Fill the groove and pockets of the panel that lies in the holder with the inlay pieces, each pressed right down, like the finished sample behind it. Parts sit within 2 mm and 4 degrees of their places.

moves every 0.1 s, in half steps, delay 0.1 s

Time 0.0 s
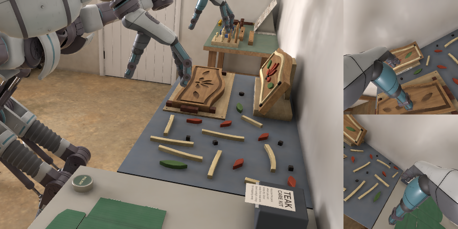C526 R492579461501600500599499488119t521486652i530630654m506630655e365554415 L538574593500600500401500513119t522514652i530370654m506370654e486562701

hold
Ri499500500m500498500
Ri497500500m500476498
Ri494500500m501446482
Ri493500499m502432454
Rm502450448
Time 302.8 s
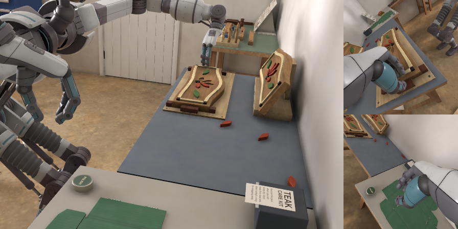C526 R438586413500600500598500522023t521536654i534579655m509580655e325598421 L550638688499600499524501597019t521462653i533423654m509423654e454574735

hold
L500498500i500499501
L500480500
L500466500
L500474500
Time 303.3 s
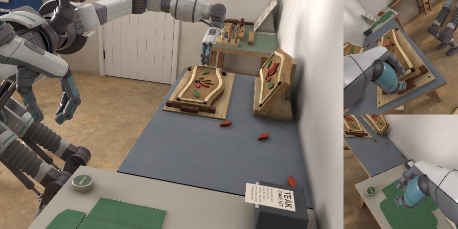C526 R438586413500600500598500522023t521536654i534579655m509580655e325598421 L550635688498600500524501597019t521462653i534422655m509422654e454574735

L500490500
hold
hold
hold
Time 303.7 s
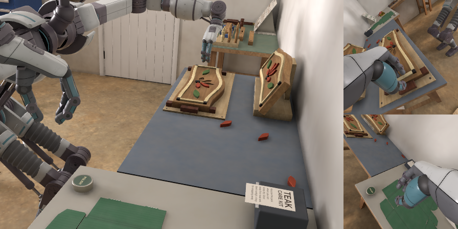C526 R438586413500600500598500522023t521536654i534579655m509580655e325598421 L550633688499600500524501597019t521462653i533422655m509422654e454573735

L500500500t500507502i500490502m499506496
Lt499524503i497472503m498520478
Lt500541501i492461500m498521458
Lt500543497i492461496m499517451
Lt501531496i495474495m501504462
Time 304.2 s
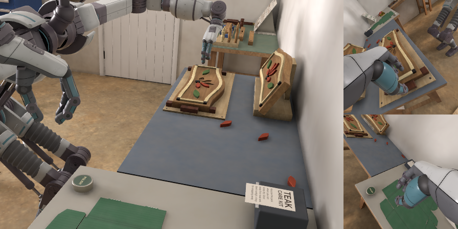C526 R438586413500600500598500522023t521536654i534579655m509580655e325598421 L550633688499600500524501597044t521483656i531397658m507441632e454573735

Li494486497
Lm501499492
hold
hold
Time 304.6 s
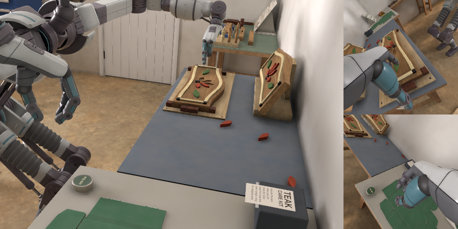C526 R438586413500600500598500522023t521536654i534579655m509580655e325598421 L550633688499600500524501597085t522513652i522370653m508445594e454573735

L501500486500498500500t500494501i500502500
L501500467500496500500t500490501i500505501
L504500439500492500500t500488501i500507501e508492494
L505500411500488500500t500488500i500507500e515486489
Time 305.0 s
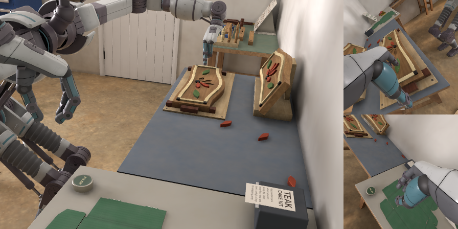C526 R438586413500600500598500522023t521536654i534579655m509580655e325598421 L550633685498600500522501597077t522508653i522376655m509445593e454573734

L508498393498484499500t500489500i500506499e515490489
L507500384498482499500t500489500i500506498e520492485
L507500381498480499500t500489500i500506499e524486481
L507498381498478499500t500488500i500508500e525486479
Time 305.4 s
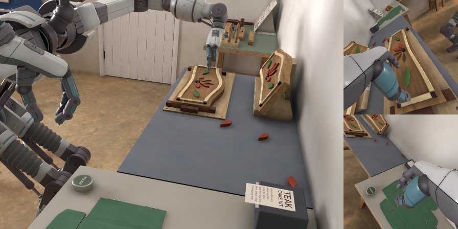C526 R438586413500600500598500522023t521536654i534579655m509580655e325598421 L552633663498600500511500599058t522494653i522387655m509445593e458571731

L507498381498478499500t500489500i500509500e527486476
L507500381497476497500t500490500i500511500e527478473
L507502381497474497500t500491500i500511500
L507498381498474496500t500492500i500511500e533492470
